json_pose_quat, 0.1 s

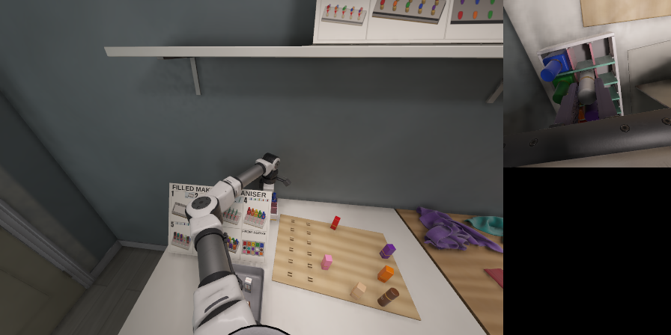R 868 -10 98, 0 0 -100, -100 3 0, 22. Base. Camera 258 9 712, 82 8 -57, 10 -99 0
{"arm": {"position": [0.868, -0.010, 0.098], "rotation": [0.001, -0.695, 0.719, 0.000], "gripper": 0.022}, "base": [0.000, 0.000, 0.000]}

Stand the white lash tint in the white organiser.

{"arm": {"position": [0.868, -0.009, 0.093], "rotation": [0.001, -0.696, 0.718, -0.001], "gripper": 0.000}}
